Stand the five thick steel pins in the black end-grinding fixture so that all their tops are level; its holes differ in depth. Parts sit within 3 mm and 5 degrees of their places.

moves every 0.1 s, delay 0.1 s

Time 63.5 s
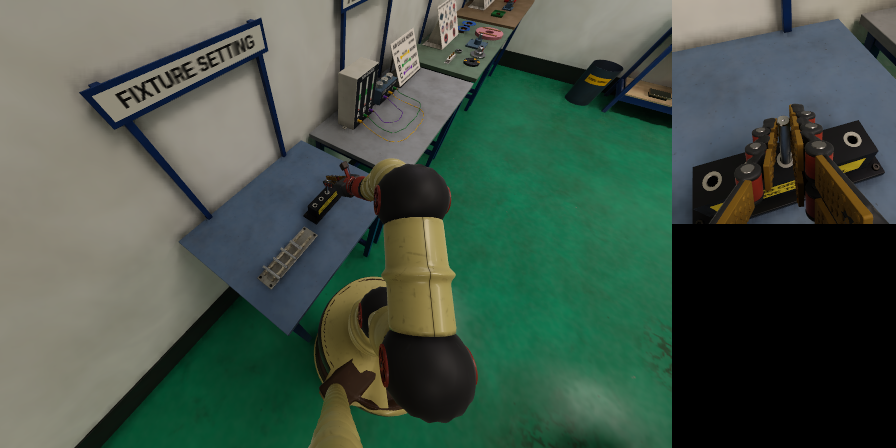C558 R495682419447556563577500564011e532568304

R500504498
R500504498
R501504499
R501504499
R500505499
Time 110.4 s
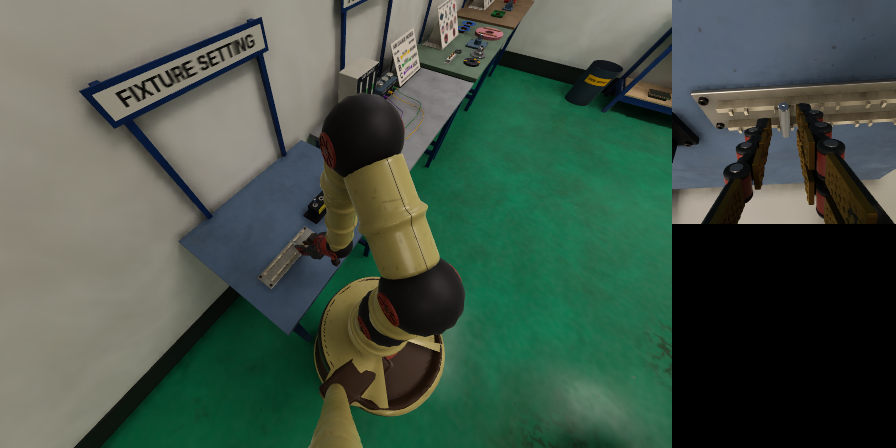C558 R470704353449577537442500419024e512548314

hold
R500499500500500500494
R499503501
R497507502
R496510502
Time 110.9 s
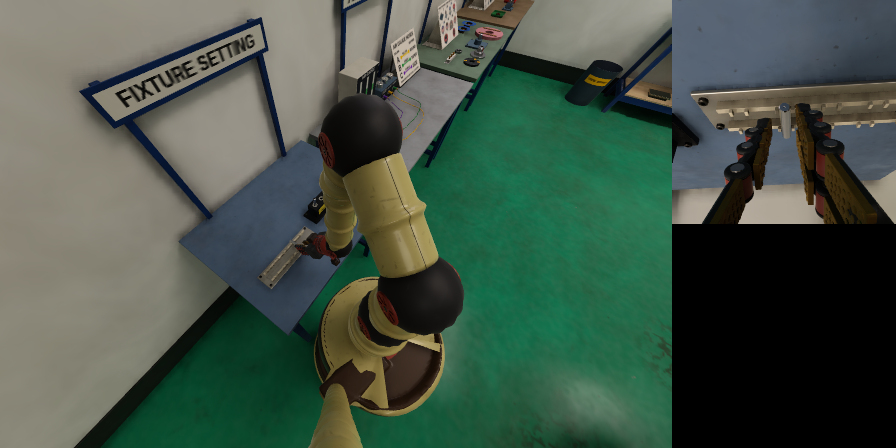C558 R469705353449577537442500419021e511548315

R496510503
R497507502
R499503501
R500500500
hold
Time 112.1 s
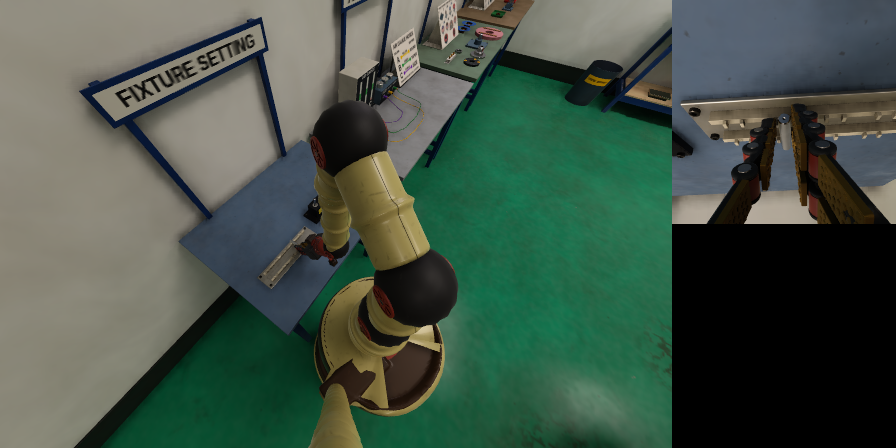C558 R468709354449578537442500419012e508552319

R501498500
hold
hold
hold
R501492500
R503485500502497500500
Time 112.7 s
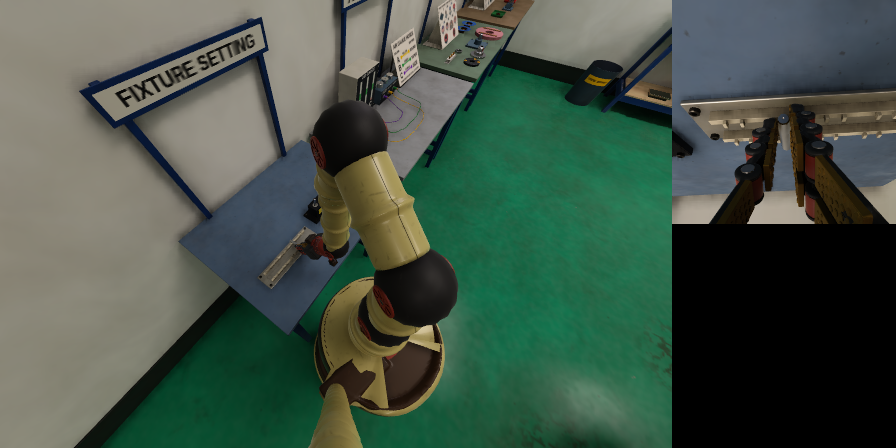C558 R468709354449578537442500419011e508552319

R509475503508489496500
R517470505516480491500
R524467512524471486500
R529469517528466483500
R529472523531463480500
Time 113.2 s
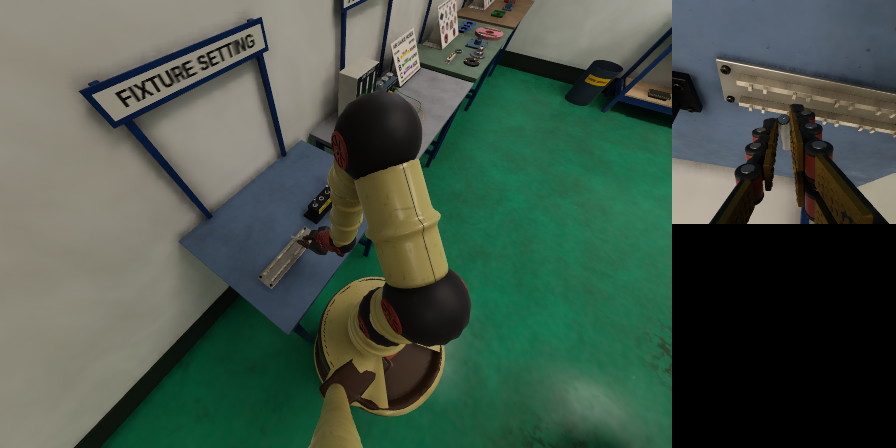C558 R473698357448576539464522409011e518544309

R528476525532462479500
R525479528533462478500
R522481530532463478500
R518482532532464477500
R516484533533464477500
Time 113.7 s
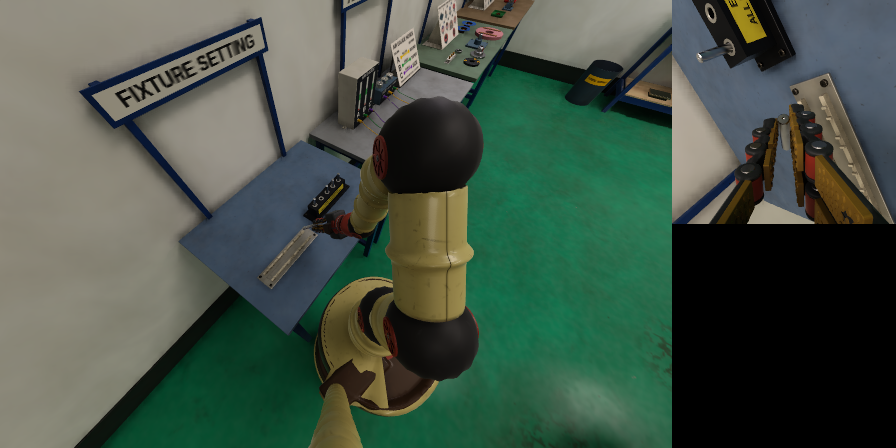C558 R485687370447572545536567436011e528541300

R513485535533465476500
R510487536533465476500
R507488539533466475500
R504491540532467474500
R501493542531469475500
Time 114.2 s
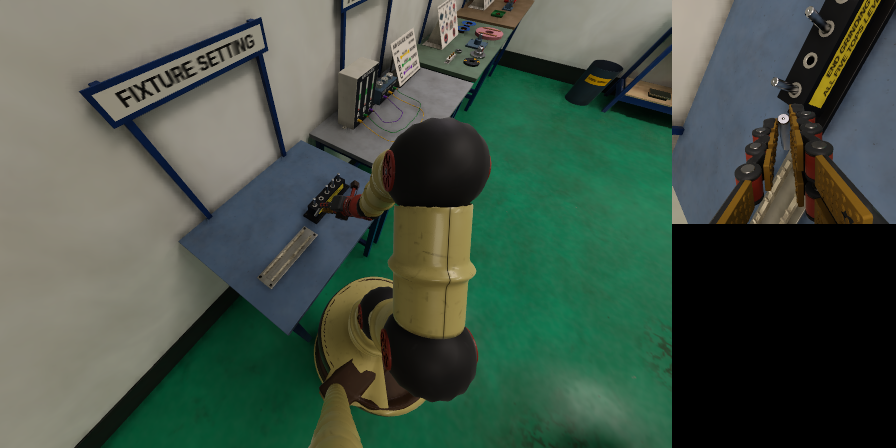C558 R491681388446567551582556513011e531546298

R498497542530471476500
R496502537525476480500
R495505530519482484500
R496508518512490491500
R497509508
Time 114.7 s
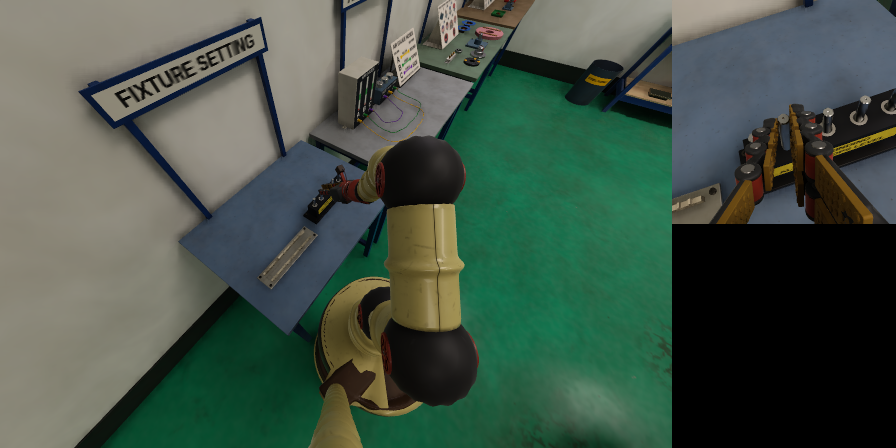C558 R490681407446563555575506566011e530555304

R499506501
R500501499500500500500
hold
hold
hold
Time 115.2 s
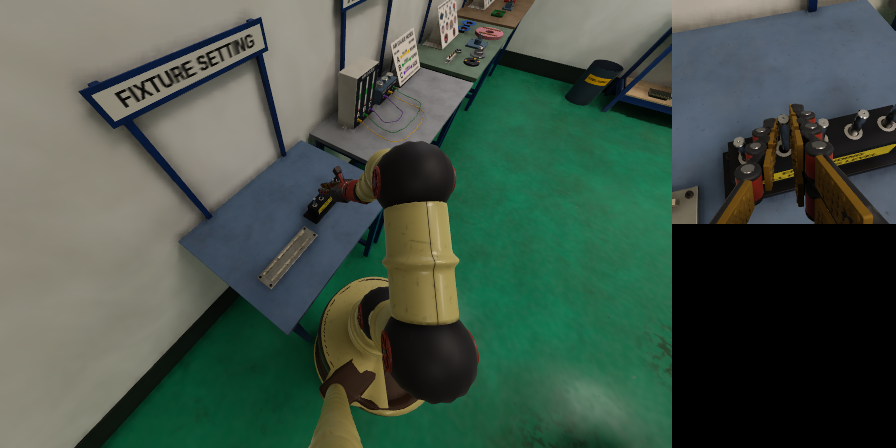C558 R489683410446562556572500569011e530559306

hold
hold
R499498498
hold
R500498498
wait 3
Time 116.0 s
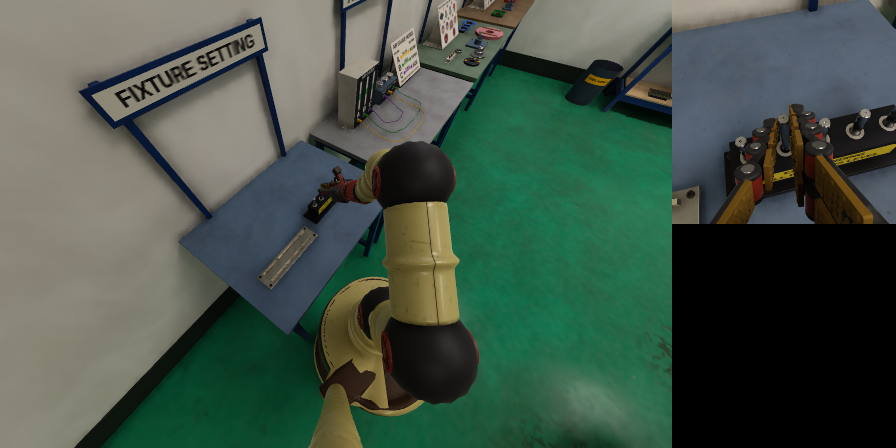C558 R489683409446562556572501569011e530559306

R500499499
R500500498500500501500
R500502498
R500503498
R500503499
R500504499
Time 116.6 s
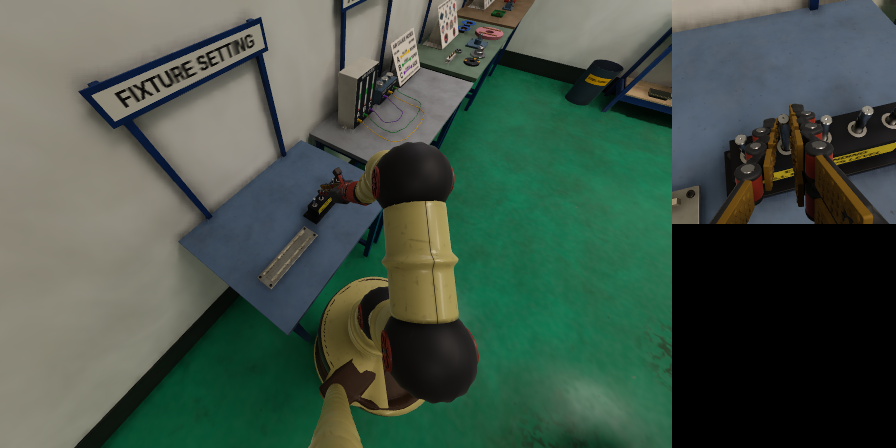C558 R489685409445562556572501569011e530560306

R500504499
R500504498
R500503499
R501503499
R501503499
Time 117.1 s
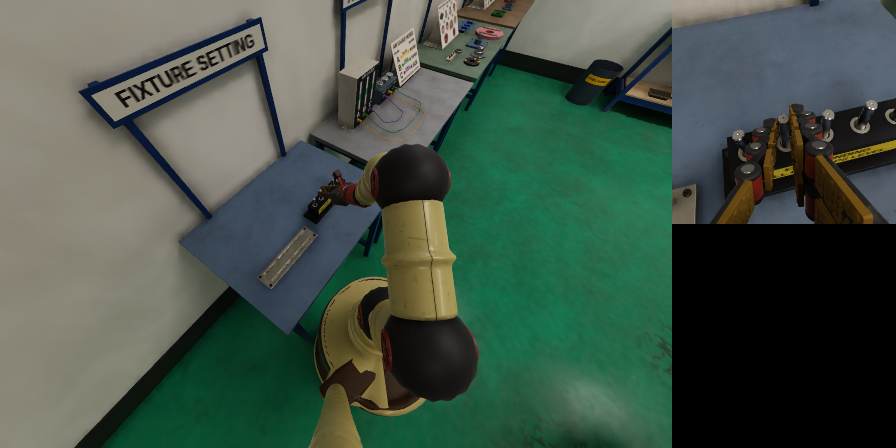C558 R489688409445562556572501569011e530561308

R500504499
R500504499
R500504498
R501504498
R500504498
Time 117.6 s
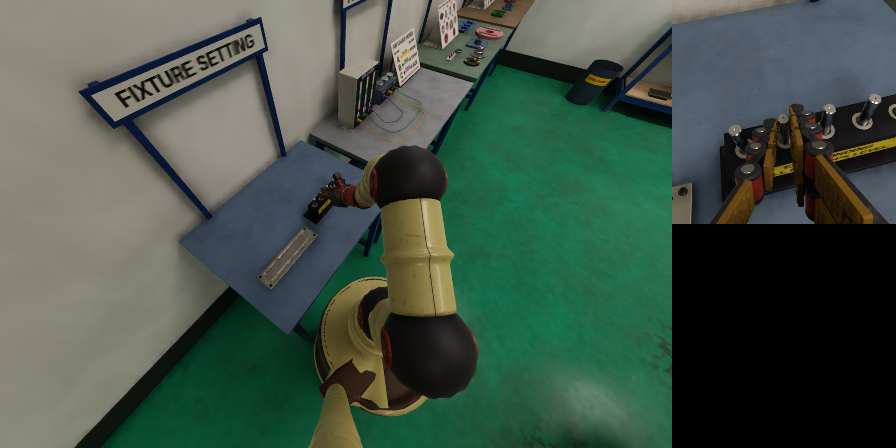C558 R489690409445562556572501569011e530563309

R501503499499500500500
R500498499500500500500
hold
hold
hold
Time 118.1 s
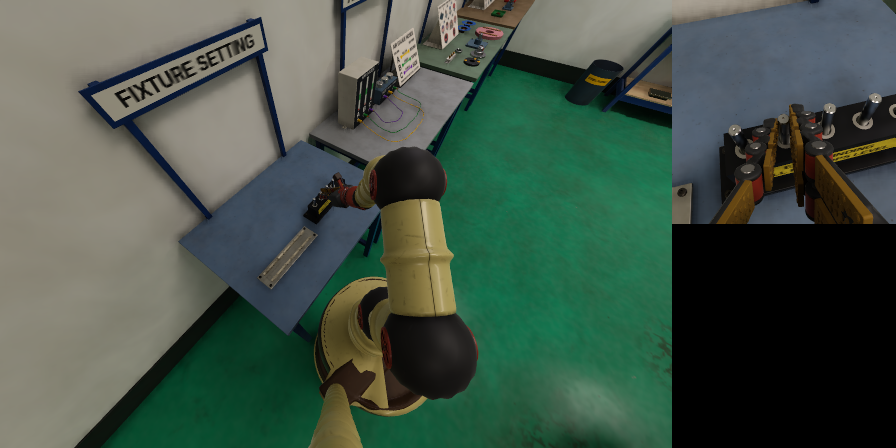C558 R489690409445562557572501569011e530564309

hold
hold
R501499499499500500510
hold
hold
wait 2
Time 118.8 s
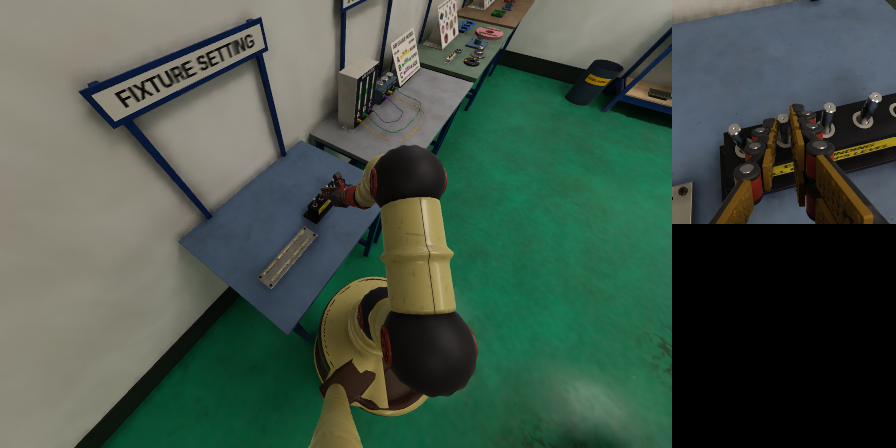C558 R489691409445562556572502569015e530563309

hold
hold
R502495497
R505489494
R511480488
R517471481
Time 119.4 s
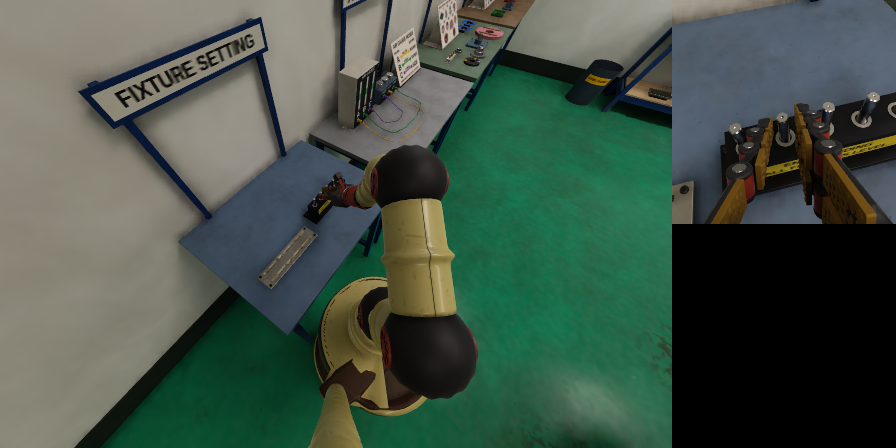C558 R490689408445562556572502569021e530562308

R522467477
R522469477500500500503
R518477481
R512484488
R507492493
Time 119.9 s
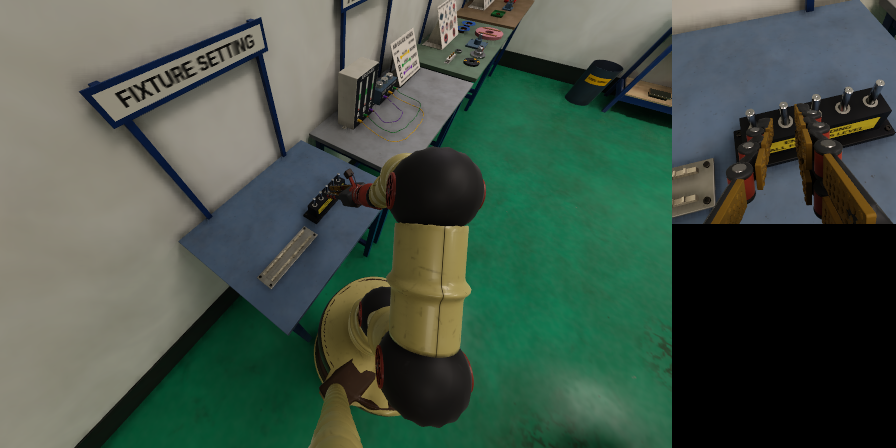C558 R499676399445562557573502569021e533552295

hold
hold
R500498499
hold
hold
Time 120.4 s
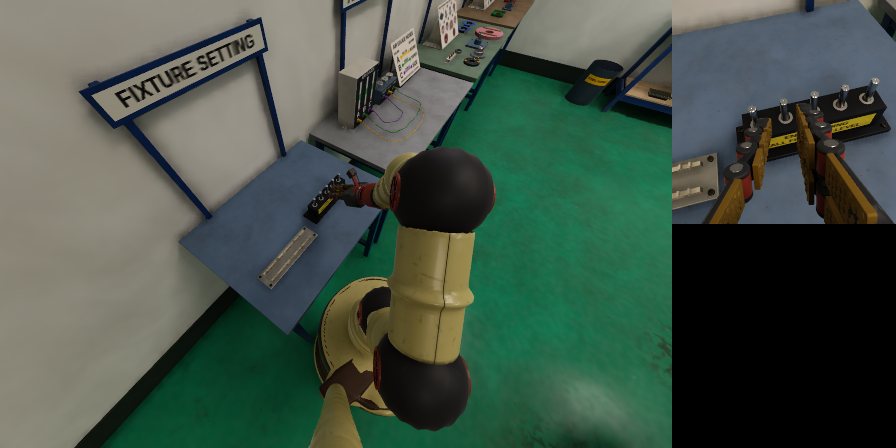C558 R501674397445562556573502569024e533551293

hold
hold
hold
hold
hold
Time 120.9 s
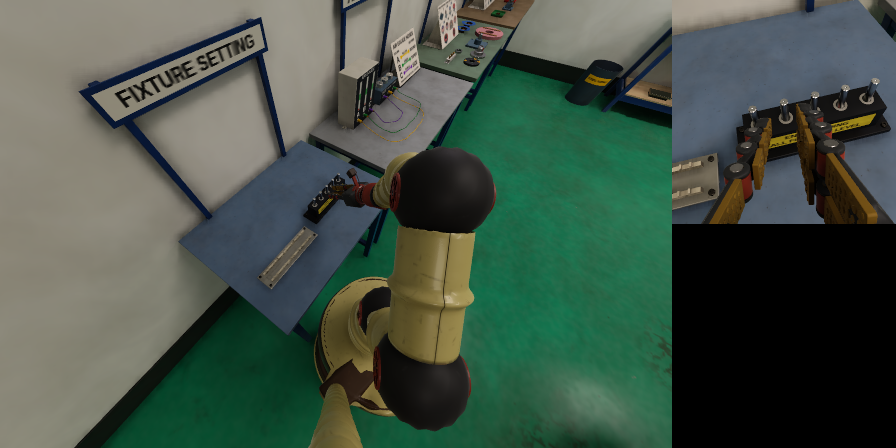C558 R500674397445562556573502569024e533550293

hold
hold
hold
hold
hold
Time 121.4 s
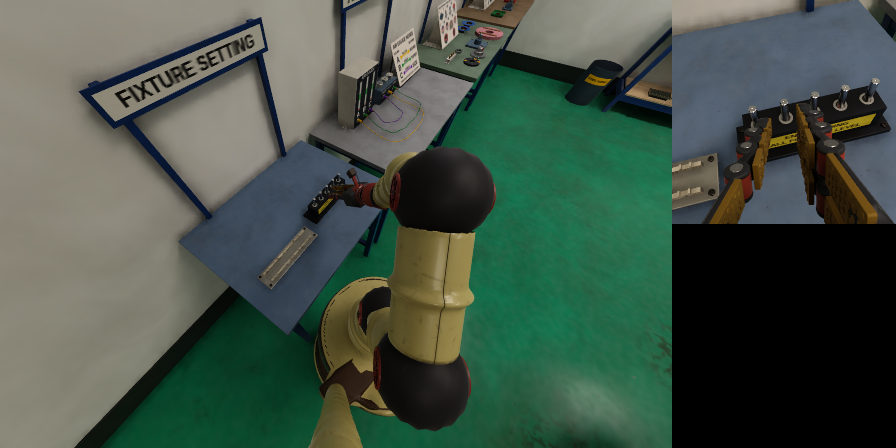C558 R500674397445562556573502569024e533550293

done
